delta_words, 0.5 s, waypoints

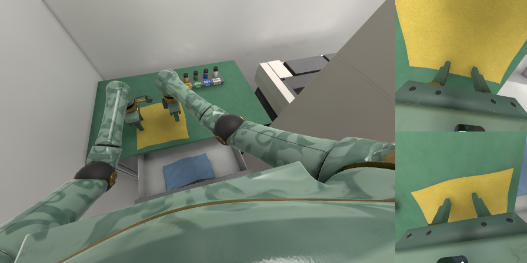R -108 545 393, 1 100 0, 24 0 -97, 50. L -280 555 346, 0 100 -1, 25 0 -97, 50. Base. Camera 1352, 0 88 48, 100 0 0

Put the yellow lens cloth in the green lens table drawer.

R right 1 down 23 away 2 tipaway 0 L right 1 down 14 away 2 tipaway 0 B500500500
